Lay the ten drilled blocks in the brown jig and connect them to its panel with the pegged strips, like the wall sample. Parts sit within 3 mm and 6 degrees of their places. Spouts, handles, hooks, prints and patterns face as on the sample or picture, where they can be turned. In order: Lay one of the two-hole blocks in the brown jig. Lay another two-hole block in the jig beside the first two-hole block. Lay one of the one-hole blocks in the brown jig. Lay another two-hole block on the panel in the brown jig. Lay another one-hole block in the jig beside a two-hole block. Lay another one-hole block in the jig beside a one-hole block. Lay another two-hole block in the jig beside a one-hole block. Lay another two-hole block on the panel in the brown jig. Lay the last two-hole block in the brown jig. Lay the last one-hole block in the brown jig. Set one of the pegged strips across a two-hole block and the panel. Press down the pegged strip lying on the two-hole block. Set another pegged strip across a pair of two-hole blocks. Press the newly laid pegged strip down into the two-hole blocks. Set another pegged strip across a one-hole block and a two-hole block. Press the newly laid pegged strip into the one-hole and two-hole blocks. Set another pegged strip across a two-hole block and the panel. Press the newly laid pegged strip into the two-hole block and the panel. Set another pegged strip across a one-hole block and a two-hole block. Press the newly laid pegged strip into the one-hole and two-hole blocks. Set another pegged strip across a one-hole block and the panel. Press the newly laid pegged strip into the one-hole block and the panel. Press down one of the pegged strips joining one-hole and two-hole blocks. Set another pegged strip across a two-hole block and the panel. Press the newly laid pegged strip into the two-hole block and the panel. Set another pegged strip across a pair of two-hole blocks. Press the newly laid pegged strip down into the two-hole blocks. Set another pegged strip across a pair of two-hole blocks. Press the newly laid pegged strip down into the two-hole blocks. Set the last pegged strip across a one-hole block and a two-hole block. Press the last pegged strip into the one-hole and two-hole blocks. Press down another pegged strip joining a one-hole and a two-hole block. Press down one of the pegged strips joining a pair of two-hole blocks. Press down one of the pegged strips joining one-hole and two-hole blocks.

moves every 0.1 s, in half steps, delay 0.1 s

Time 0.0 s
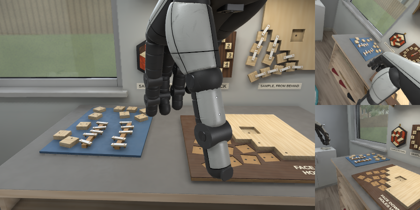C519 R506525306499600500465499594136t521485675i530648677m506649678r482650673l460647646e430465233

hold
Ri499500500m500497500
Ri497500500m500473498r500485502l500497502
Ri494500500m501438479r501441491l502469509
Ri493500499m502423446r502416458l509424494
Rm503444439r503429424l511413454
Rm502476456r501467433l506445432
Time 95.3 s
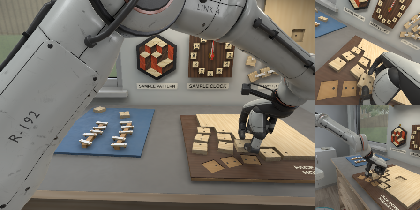C519 R571581387483599504515499599025t524534655i524598657m509564589r485561579l469560572e492486309

R516522492
hold
hold
hold
hold
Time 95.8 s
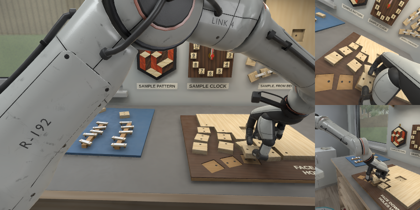C519 R575584386484599504515499599025t524534655i524598657m509564589r485561579l469560572e497490309

hold
hold
R494498501
hold
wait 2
R498510499500500503500
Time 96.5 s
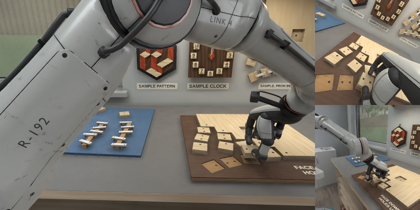C519 R575584386484599504515499599025t524534655i524598657m509564589r485561579l469560572e496489309

R498520499503502505500
R500520497
R500514497
R498510499
R497508500
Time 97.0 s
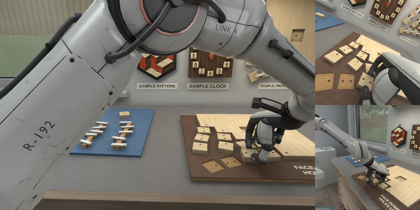C519 R575589386482598505516498599025t524534655i524598657m509564589r485561579l469560572e498491310

hold
hold
R498500499
Rt500507498i501493498
R500500497t500502499i500498499
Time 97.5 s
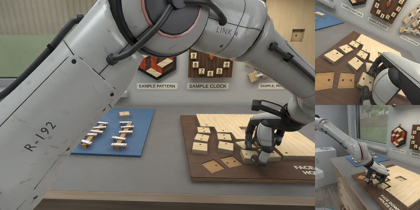C519 R575589386482598505516498599025t524534655i524598657m509564589r485561579l469560572e499491310

Rt500499500i500501500
Rt500498500
Rt500497500i500503500
hold
hold
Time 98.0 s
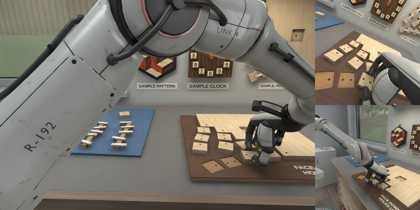C519 R575590386482598505516498599029t523532655i524601656m509564589r485561579l469560572e499491310

hold
R497496500
R493482505500498500500r501500500l499500500
R486466512m500499505r501498503l500498503
R461464530498496499500m500499508r501499505l500498505
R435474551498494499500m500499508r501496507l501497508
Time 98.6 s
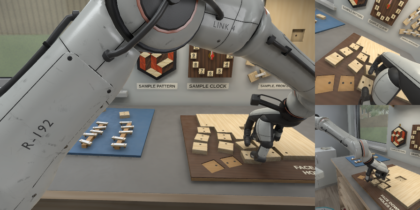C519 R572584389482598505514498599029t523531655i524601656m509563594r486559582l468558575e496489310

R418484566500492500500m500500509r500498508l501500505
R417492567500492500500m500499507r499500506l501500504
R415496570500492500500t500501500m500499506r499500506l501500502
R416498569501492498500r499500503l500500502
R414498567501492498500m500500502r500500503l500500502
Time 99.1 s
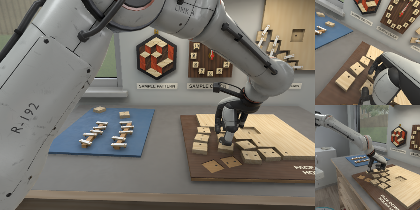C519 R549583407482598503507498600028t524532655i524601656m509562604r486557592l469557581e485484316

R414498567501492498500r500500502l500500502
R415498570502492501500
R415498570502492501500l501499501
R417498567501494498500l501499501
R415496566501494498500
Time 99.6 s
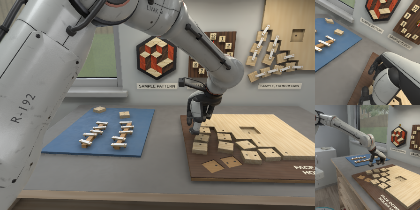C519 R529583424482598501500499600028t524532655i524601656m509562605r486557594l469556584e479483321

R414496567503492500500l501499501
R414498567503492500500
R414498567500492500500
R414498567500492500500
R416498569503492500500
